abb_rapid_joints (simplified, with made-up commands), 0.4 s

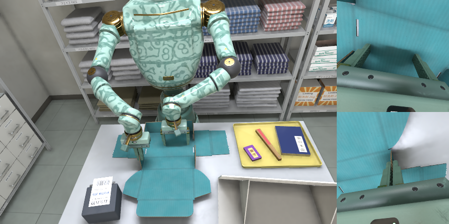R joints 71 14 -78 59 90 -92 72, 587 -114 64, 13 0 -99, 0 -100 0, 3. L joints 72 13 -97 78 89 -85 96, 474 34 16, 9 0 -100, -1 -100 0, 99. Torso joints 381. Base. Camera 1160 119 827, -74 -11 -66, -4 99 -11
T_ROB_R: MoveAbsJ [70.9,14.2,-78.3,58.6,89.5,-91.9,71.8], v10, fine, tool0;
T_ROB_R: g_MoveTo 3.0;
T_ROB_L: MoveAbsJ [71.6,12.6,-97.5,78.0,88.9,-85.3,95.8], v10, fine, tool0;
T_ROB_L: g_MoveTo 99.5;
Set_torso [381.0];
Set_base [0.0,0.0,0.0];

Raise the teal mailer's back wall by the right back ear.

T_ROB_R: MoveAbsJ [71.7,15.0,-78.0,61.0,102.9,-104.5,77.0], v150, fine, tool0;
T_ROB_R: g_MoveTo 3.7;
T_ROB_L: MoveAbsJ [70.9,12.4,-97.7,77.0,87.9,-84.4,95.2], v10, fine, tool0;
T_ROB_L: g_MoveTo 100.4;
Set_base [0.0,0.1,0.0];
